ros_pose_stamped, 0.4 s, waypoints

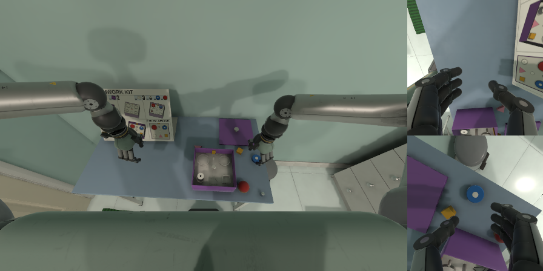R 435 -261 872, -1 0 -100, -87 -50 1, 60, tips 0 -40 145, 23 37 147, 0 38 147, -23 37 147. L 417 300 938, 0 -1 -100, 98 -21 0, 49, tips 0 34 145, 23 -33 146, 0 -33 147, -23 -33 147. Base. Head 0 56. Camera 126 0 1502, 56 0 -83, 0 -100 0
right_pose: {position: {x: 0.4355, y: -0.2606, z: 0.8719}, orientation: {x: 0.865, y: -0.502, z: -0.005, w: 0.004}}
right_gripper: {position: 0.0596}
right_thumb: {thumb_x: 0.0000, thumb_y: -0.0398, thumb_z: 0.1451}
right_index: {index_x: 0.0230, index_y: 0.0374, index_z: 0.1470}
right_middle: {middle_x: 0.0000, middle_y: 0.0375, middle_z: 0.1467}
right_ring: {ring_x: -0.0230, ring_y: 0.0375, ring_z: 0.1468}
left_pose: {position: {x: 0.4173, y: 0.3000, z: 0.9380}, orientation: {x: 0.779, y: 0.627, z: -0.004, w: 0.002}}
left_gripper: {position: 0.0493}
left_thumb: {thumb_x: 0.0000, thumb_y: 0.0344, thumb_z: 0.1448}
left_index: {index_x: 0.0230, index_y: -0.0329, index_z: 0.1464}
left_middle: {middle_x: 0.0000, middle_y: -0.0325, middle_z: 0.1467}
left_ring: {ring_x: -0.0230, ring_y: -0.0330, ring_z: 0.1466}
base: {forward: 0.0000, left: 0.0000, turn_left: 0.000}
head: {pan: 0.000, tilt: 0.977}

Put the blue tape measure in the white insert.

right_pose: {position: {x: 0.4478, y: -0.2919, z: 0.8377}, orientation: {x: 0.806, y: -0.592, z: 0.000, w: 0.001}}
right_gripper: {position: 0.0602}
right_thumb: {thumb_x: 0.0000, thumb_y: -0.0396, thumb_z: 0.1451}
right_middle: {middle_x: 0.0000, middle_y: 0.0376, middle_z: 0.1466}
right_ring: {ring_x: -0.0230, ring_y: 0.0374, ring_z: 0.1467}
left_pose: {position: {x: 0.4173, y: 0.2998, z: 0.9375}, orientation: {x: 0.779, y: 0.627, z: -0.004, w: 0.002}}
left_gripper: {position: 0.0499}
left_thumb: {thumb_x: 0.0000, thumb_y: 0.0340, thumb_z: 0.1448}
left_index: {index_x: 0.0230, index_y: -0.0333, index_z: 0.1465}
left_ring: {ring_x: -0.0230, ring_y: -0.0324, ring_z: 0.1466}
base: {forward: 0.0000, left: 0.0001, turn_left: 0.000}
